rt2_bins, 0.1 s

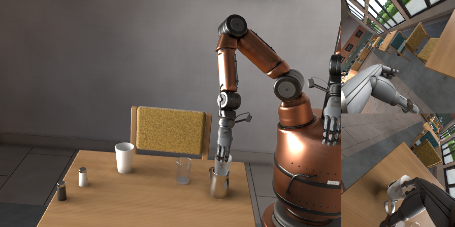R 274 -361 153, -27 -2 -96, 96 9 -27, 81, tips 8 -11 103, 17 66 105, 3 103 103, -10 67 102. L 505 -33 411, 0 0 -100, -100 0 0, 81, tips 13 10 103, 18 -89 104, 3 -89 105, -11 -90 102. Camera 1767 -134 952, -88 -27 -39, -32 95 5

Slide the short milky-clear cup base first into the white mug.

0 128 119 138 128 128 123 0 128 128 128 128 128 128 129 128 128 128 128 128 128 128 128 128 128 128 0 128 128 128 128 128 128 128 128 128 128 128 128
